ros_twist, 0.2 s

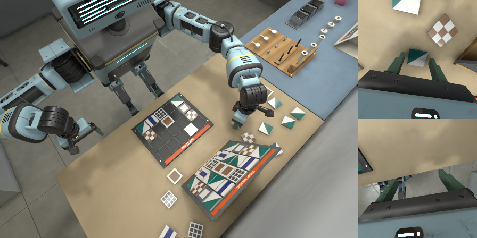R 349 -371 89, 0 0 -100, -1 -100 0, 105. L 688 180 27, 1 0 -100, 21 -98 0, 62. Base. Camera 800 -210 774, -36 24 -90, 65 75 -7

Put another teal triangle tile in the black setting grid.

right_twist: {linear: {x: 0.000, y: 0.000, z: 0.000}, angular: {x: 0.00, y: 0.00, z: 0.00}}
right_gripper: {position: 0.105}
left_twist: {linear: {x: -0.001, y: -0.001, z: -0.032}, angular: {x: 0.00, y: 0.00, z: 0.00}}
left_gripper: {position: 0.062}
cmd_vel: {linear: {x: 0.000, y: 0.000}, angular: {z: 0.00}}
